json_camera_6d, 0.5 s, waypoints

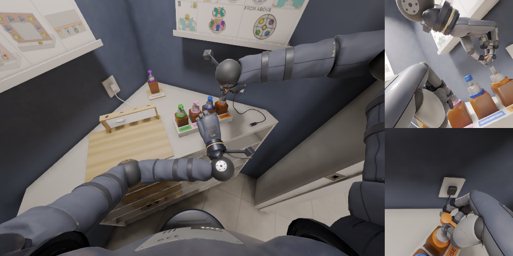R 142 -163 594, -16 31 94, 77 -55 32, 0, tips 16 43 121, 30 67 128, 5 47 121, -10 44 55, -22 42 50. L 64 -44 541, -11 -35 93, 18 91 37, 0, tips 21 -44 80, 18 -46 124, 6 -44 74, -10 -41 66, -22 -39 60. Camera 1394, 0 -62 -78
{"right": {"position": [0.142, -0.163, 0.594], "rotation": [-0.618, -0.771, 0.154, 0.770, -0.554, 0.318], "gripper": 0.000, "thumb": [0.016, 0.043, 0.121], "index": [0.030, 0.067, 0.128], "middle": [0.005, 0.047, 0.121], "ring": [-0.010, 0.044, 0.055], "little": [-0.022, 0.042, 0.050]}, "left": {"position": [0.064, -0.044, 0.541], "rotation": [0.977, -0.210, 0.032, 0.184, 0.912, 0.367], "gripper": 0.000, "thumb": [0.021, -0.044, 0.080], "index": [0.018, -0.046, 0.124], "middle": [0.006, -0.044, 0.074], "ring": [-0.010, -0.041, 0.066], "little": [-0.022, -0.039, 0.060]}}

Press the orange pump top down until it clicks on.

{"right": {"position": [0.141, -0.160, 0.595], "rotation": [-0.724, -0.673, -0.154, 0.612, -0.729, 0.307], "gripper": 0.000, "thumb": [0.019, 0.073, 0.104], "index": [0.017, 0.029, 0.111], "middle": [0.006, 0.048, 0.123], "ring": [-0.010, 0.044, 0.055], "little": [-0.022, 0.042, 0.050]}, "left": {"position": [0.064, -0.044, 0.541], "rotation": [0.978, -0.205, 0.034, 0.179, 0.913, 0.367], "gripper": 0.000, "thumb": [0.021, -0.044, 0.080], "index": [0.017, -0.047, 0.124], "middle": [0.006, -0.043, 0.075], "ring": [-0.010, -0.040, 0.067], "little": [-0.022, -0.039, 0.059]}}
